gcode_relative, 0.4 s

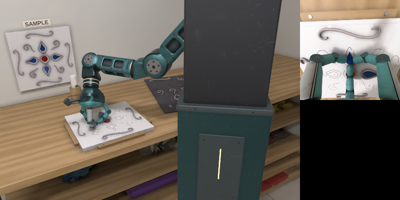R 63 473 15, 0 0 -100, 99 16 0, 17, tips 0 -18 137, 15 9 136, -13 7 136. Base. Camera -808 30 538, 89 22 -41, 22 -97 -4

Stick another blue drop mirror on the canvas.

G91 G1 X0.0 Y0.0 Z0.0 A0.0 B0.0 C0.0 S18.4
M100 (thumb) 0.0 -3.7 1.5
M100 (index) 3.0 3.5 2.1
M100 (middle) -3.0 2.5 1.3
